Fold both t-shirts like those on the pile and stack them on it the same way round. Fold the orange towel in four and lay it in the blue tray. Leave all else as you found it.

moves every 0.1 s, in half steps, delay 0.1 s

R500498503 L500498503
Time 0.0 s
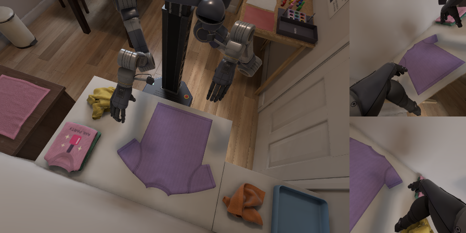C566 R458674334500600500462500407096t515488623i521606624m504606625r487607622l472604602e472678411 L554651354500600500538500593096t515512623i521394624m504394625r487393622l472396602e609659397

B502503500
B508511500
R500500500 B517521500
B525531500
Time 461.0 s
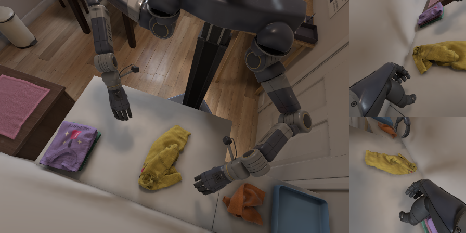C566 R459679332498600503539504408052t515513624i521580625m504580625r487581622l472583609e425597421 L544680260497600499592504538046t515484625i521423626m504423625r487423622l472420609e633645311

R561500433511470506500t500498500i500502500m500503500r500502500l501502500e484518387 L509498489500504500500
R562498435510470508500e491530389 L509496492500504500500
R564498439508470506500t500498500i500502500m500502500r500502500l500502500 L509496492500504500500
R565498441508470506500l500501500 L509496492500504500500
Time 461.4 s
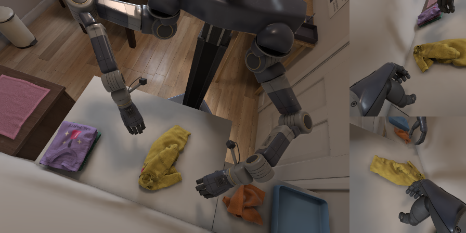C566 R472679318491599510559513420056t515511624i521583625m504583625r487583622l473586609e423602397 L546680257497600499594504535046t515484625i521423626m504423625r487423622l472420609e633645311

R564498439510470508500t500497500i500502500m500502500r500503500l500502500 L509496492500504500500
R566498439511470509500e538504381 L509498489500504500500
R568498441511472512500t500497500i500502500m500503500r500502500e548500386 L508498490500504500500
R569500442511474515500l500501500e559500389 L508496490500504500500
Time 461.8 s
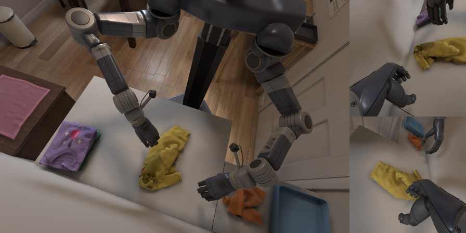C566 R486679305481597515574524437061t515509624i521585625m504585625r487586622l472588609e431604372 L548680255497600499595503532046t515484625i521423626m504423625r487423622l472420609e633644310

R569500442511476517500t500498500i500503500m500502500r500502500l501500501e571502391 L509496492
R569500442511476517500e584500396 L506498497499502501500
R570502447511474517500t500498500i500503500m500502500r500503500l500501500 L503498500
R569506451512474519500l499503499
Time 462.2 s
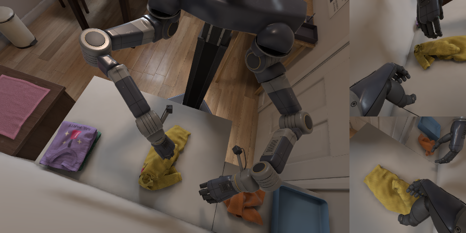C566 R501679292466592519580539454066t515507624i521588625m504587625r487588622l473588609e449604350 L549679253496600499595504531046t515484625i521423626m504423625r487423622l472420609e633644310

R566514459510476520500t500498500m500502500
R555536469508480517500e595522443
R543560479505486514500l500501500 Le499492496
R523576490502492509500
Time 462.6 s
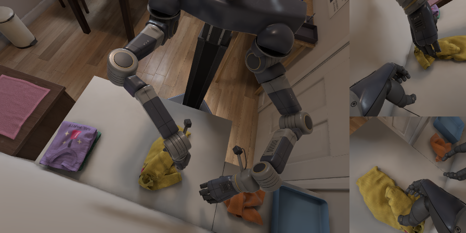C566 R513687284451585519579553470069t515505624i521589625m504589625r487589622l472591608e469609338 L549679253496600499595504531046t515484625i521423626m504423625r487423622l472420609e633644310

R503578500501496504500
R488552508
R481518509
R480504510497500500500
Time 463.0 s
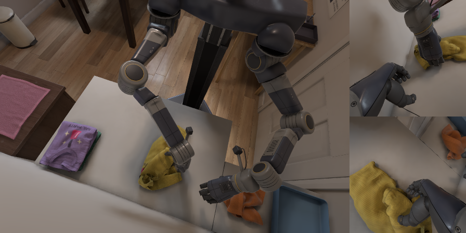C566 R512699284449584519579555472069t514505624i521589625m504589625r487589622l472591608e471616337 L549679253496600499595504531046t515484625i521423626m504423625r487423622l472420609e633643310

R478502512t501502500i500499500r500499500l500499500
R480500510t501501500m500499500
R480498510t500503500i500497500m500496500r500497500l500497501
R480498510t500505500m500499500r500494500l500495501
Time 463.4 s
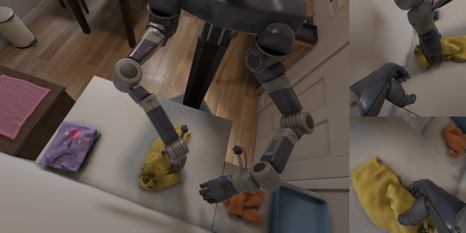C566 R507699286449584518579555471066t515506624i521587625m504588625r487588622l472590609e467615338 L549679253496600499595504531046t515484625i521423626m504423625r487423622l472420609e633643310

R480498510t500510500i499496500m500498500l500494500
R488498508t500501500i500499500r501500500l501500500
Rt500497500r500502500l500503500
hold
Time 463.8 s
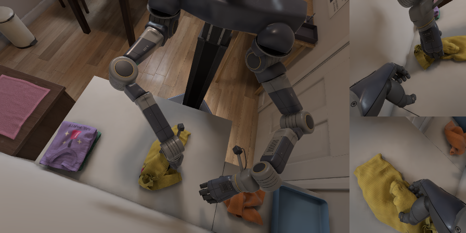C566 R505699287449584518579554471060t515510624i521585625m504586625r488585622l472588609e464615340 L549679253496600499595504531046t515484625i521423626m504423625r487423622l472420609e633643310

Rr500501500
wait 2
R497498503 L497498503
hold
R498498504 L497496503
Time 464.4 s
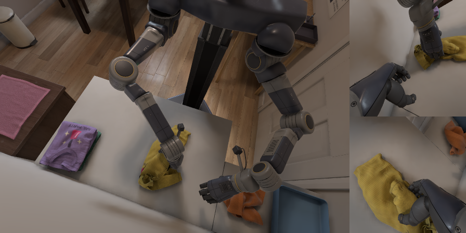C566 R505699287449584519579555471062t515508624i521585625m504586625r488586622l472588610e464615340 L549679253496600499595504531046t515484625i521423626m504423625r487423622l472420609e633643310

hold
L498498504
hold
Rt500503500i500499500r500494500l500494500
R500496503t500507500i500497500m500498500
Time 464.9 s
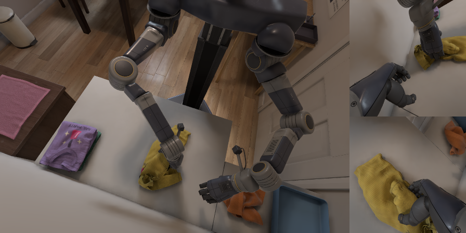C566 R505699288449584519579555471062t515509624i521585625m504586625r488584622l472586610e464615340 L549679253496600499595504531046t515484625i521423626m504423625r487423622l472420609e633643310

R501496501t500506500i500495500m500495500r500495500l500498499
R506496500t500505500i500495500r500497500l500498499
R506496500t500504500i500495500m500490500r500495500l500496500
R506496500t500504500i500495500m500495500r500495500l500495500e510494493
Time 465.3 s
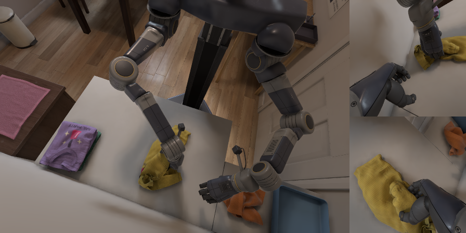C566 R506698287449584519579555471048t515516624i521579625m504579625r488578622l472580609e465615339 L549679253496600499595504531046t515484625i521423626m504423625r487423622l472420609e633643310

R506496500t500505500i500493500m500493500r500495500l500495500
R506496500i500498500m501500500r500496500l500495500
R503496500t500508499i500496499m500498499r500496500l500496500
R506498500t501511498i500494499m500497499r500496500l500496500
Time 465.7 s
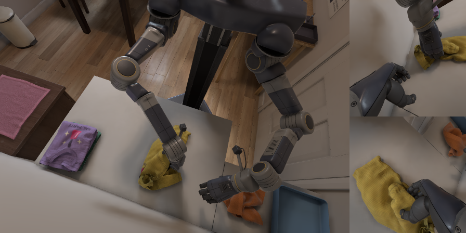C566 R507698287449584519579555471037t515522624i521574625m504575625r488572622l472574609e466614339 L549679253496600499595504531046t515484625i521423626m504423625r487423622l472420609e633643310

R506500500
R506502500t500507499i500496500m500496500r500497500l500497500
R506502500t500505500i500497500m500497500r500497500l500497500
R504502502t500504500i500497500m500497500r500497500l500496500
